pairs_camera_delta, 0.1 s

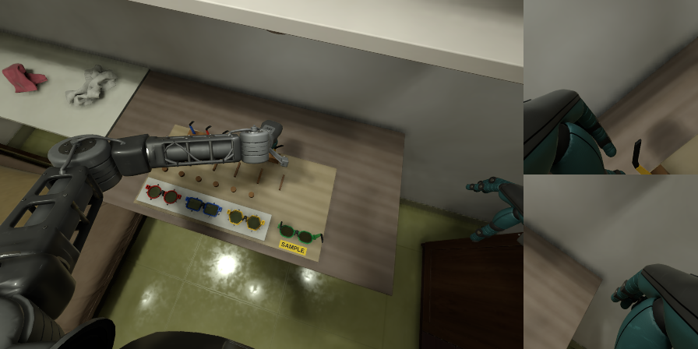R 477 82 483, 0 36 93, 30 -89 35, 96, tips 15 -12 123, 21 106 124, 4 106 125, -13 107 122. L 37 -104 742, 1 27 96, -37 89 -25, 9, tips 15 -30 125, 15 -64 126, 7 -43 74, -10 -41 66. Base. Head 17 69. Camera 821, 0 -36 -93

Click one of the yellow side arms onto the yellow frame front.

R: position x=+0 y=+0 z=+0 rotation rx=+0.0 ry=-0.1 rz=+0.0 thumb thumb_x=+0 thumb_y=+0 thumb_z=+0 | L: position x=+13 y=-13 z=+9 rotation rx=+0.5 ry=-2.4 rz=-6.1 grip=+1 thumb thumb_x=+0 thumb_y=+0 thumb_z=+0 index index_x=+0 index_y=+0 index_z=+0 middle middle_x=-1 middle_y=+0 middle_z=-1 ring ring_x=+0 ring_y=+0 ring_z=+0
